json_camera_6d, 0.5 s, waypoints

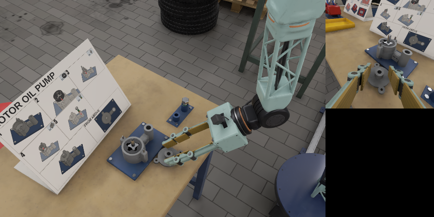R 30 143 945, -82 42 39, -10 -77 63, 55. Camera 862, 0 -63 -77
{"arm": {"position": [0.030, 0.143, 0.945], "rotation": [-0.564, -0.481, -0.671, -0.096, -0.769, 0.632], "gripper": 0.055}}

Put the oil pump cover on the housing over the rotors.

{"arm": {"position": [0.027, 0.144, 0.947], "rotation": [-0.563, -0.481, -0.672, -0.096, -0.769, 0.632], "gripper": 0.055}}
